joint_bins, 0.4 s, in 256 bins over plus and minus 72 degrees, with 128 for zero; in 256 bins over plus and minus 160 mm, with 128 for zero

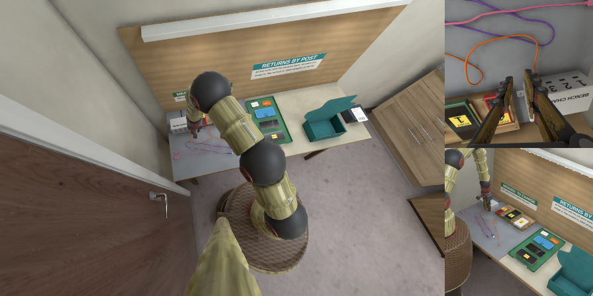R joints -44 47 22 89 -3 9 33, 506 457 79, 18 16 -97, -25 96 11, 23. Torso joints 410. Base. Camera 34 207 1054, 35 5 -93, 14 -99 0

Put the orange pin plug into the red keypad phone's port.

131 121 134 141 147 103 109 36 128 128 128 128
